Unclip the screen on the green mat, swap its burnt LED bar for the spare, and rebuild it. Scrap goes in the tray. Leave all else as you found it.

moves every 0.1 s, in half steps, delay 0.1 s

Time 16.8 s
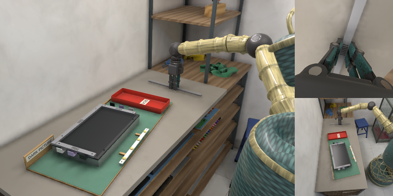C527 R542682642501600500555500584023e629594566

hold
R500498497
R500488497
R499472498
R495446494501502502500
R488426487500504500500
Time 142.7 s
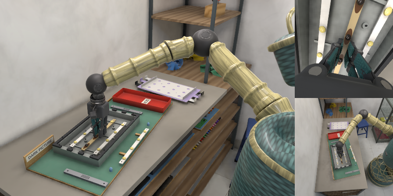C527 R449678510500600500408500540015e560584538

R502482499
R500486500
hold
hold
hold
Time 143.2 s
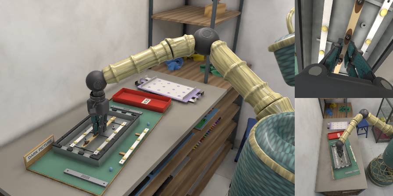C527 R449675510500600500408500540015e561582538

R499488498
R500474500
R503454500500502500500e512486499
R505444506500506500500e517482500
R512454519500512500500e520482503
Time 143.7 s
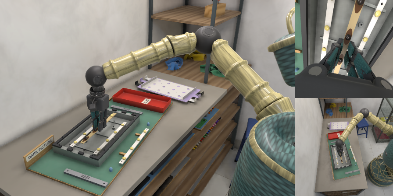C527 R449668510500600500409500541015e562580537

R519474531499518498500
R525492546499526498500
R532498559500532500500
R537500562500536500500e541494521
R538500564500536500500e541498521
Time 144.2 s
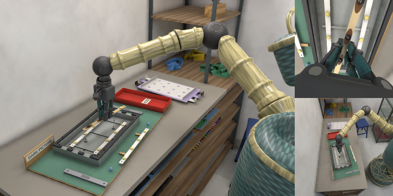C527 R456663522500600500421500561015e570576540

R535500566502536499500e539496518
R537498565502536499500
R537498565500536500500
R535500563500536500500
R535500563500536500500e535498513
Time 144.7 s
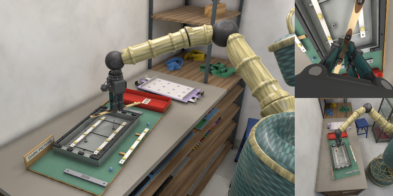C527 R466663540500600500447500585015e581575545

R537498565502536499500e536500515
R537498565502536499500e532500513
R537500565500538500500e531498511
R535500563500538500500e533498510
R535498563500536500500e530500510
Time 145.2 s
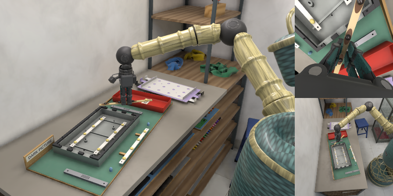C527 R476663558500600500480500598015e591575549

R535498563502536499500e527500510
R537500565502536499500
R537500565500536500500
R535498563500536500500
R535498563502536499500e523504508
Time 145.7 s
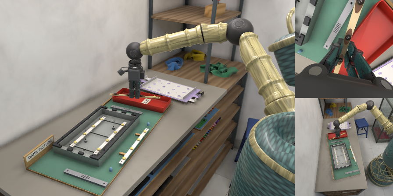C527 R486663576500600500514500599015e599575552

R535500559502534499500
R529508548500528500500
R519518536500520500500
R512544519502512499500
R504562509
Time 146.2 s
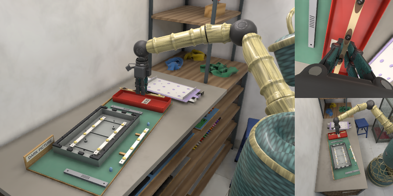C527 R493666590500600500540500592015e604576554

R502558503500502500500e494524512
R502540499e498522511
R500522497
R499510498
R499504498
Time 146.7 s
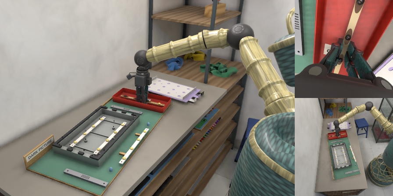C527 R494678591500600500541500591015e602581556

R499500498500500500515
hold
hold
hold
hold
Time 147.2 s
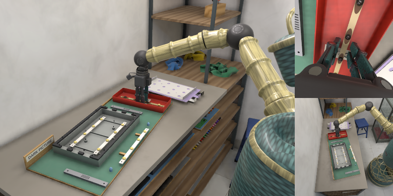C527 R493679590500600500541500591030e602581556

hold
R502490499
R502474499
R500450500
R498432497
R499436486500494500500e511478492
R498452474500488500500e514484495
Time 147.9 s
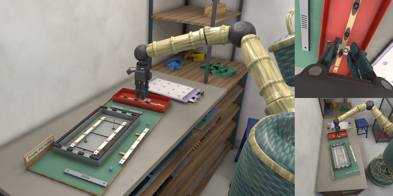C527 R494669590500600500541500591030e604577554

R499476458500480500500e511486494
R495490441500474500503e508488494
R494494429500468500500e509490496
R495496424500466500500e508490497
R497500422500464500500e506490495
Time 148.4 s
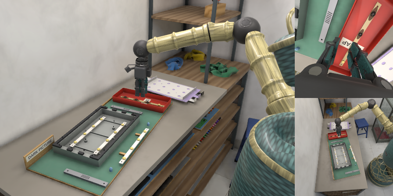C527 R493662578500600500521500598033e607573553

R497500420499464498500e504492495
R497498420499464498500
R495496421500464500500
R497498422500464500500
R495498421498464501500e496498498
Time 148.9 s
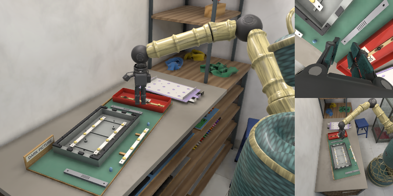C527 R492662556500600501487499599033e608570551

R494498422497464500500e494500499
R495500424499466498500e489496496
R497500422500466500500e488494494
R495498421500464500500e487496492
R495498421498464501500
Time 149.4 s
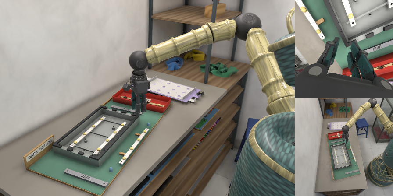C527 R491662535500600501455499589033e605568549

R495498421497464500500
R497498422499464498500
R495498421500464500500e477496492
R495500421500464500500e475500494
R497500422498466501500
